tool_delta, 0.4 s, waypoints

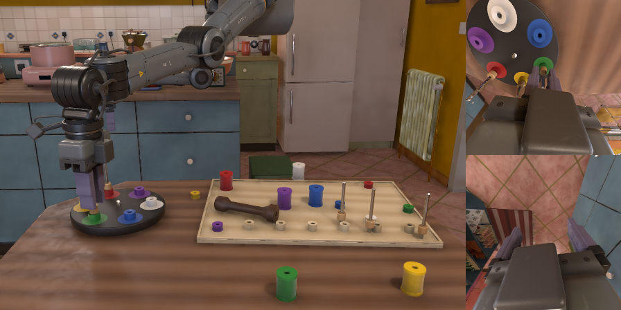R -485 409 1628, 0 100 0, -28 0 96, 94. L -263 323 720, 0 100 0, -23 0 -97, 20. Base. Camera 1247, 0 31 95, 100 1 0

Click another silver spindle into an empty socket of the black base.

R500500500 L508498427499500500500 B500500500
